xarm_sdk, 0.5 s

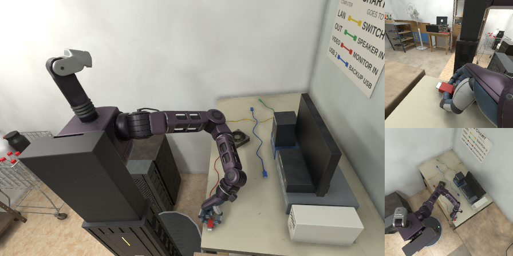R -153 -379 887, -61 7 -79, 12 99 0, 8, tips 14 24 91, 15 53 92, 5 37 57, -8 33 51, -17 33 46. Base. Camera -499 -464 1632, 77 15 -62, 5 -98 -18
arm.set_servo_cartesian([-152.8, -378.7, 886.5, -179.8, -37.9, 172.8])
arm.set_gripper_position(89)
arm.move_thumb(14.5, 23.5, 90.7)
arm.move_index(14.6, 52.6, 92.1)
arm.move_middle(5.4, 36.6, 56.8)
arm.move_ring(-8.1, 33.4, 51.4)
arm.move_little(-17.3, 33.0, 46.2)
base.move(0.0, 0.0, 0.0)

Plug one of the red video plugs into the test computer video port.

arm.set_servo_cartesian([-152.6, -377.8, 912.4, -179.7, -38.3, 172.7])
arm.set_gripper_position(0)
arm.move_thumb(14.5, 29.5, 88.8)
arm.move_index(15.6, 45.6, 89.1)
arm.move_middle(5.4, 37.6, 52.3)
arm.move_ring(-8.1, 34.2, 48.2)
arm.move_little(-17.6, 34.1, 43.0)
base.move(0.1, -0.1, 0.0)
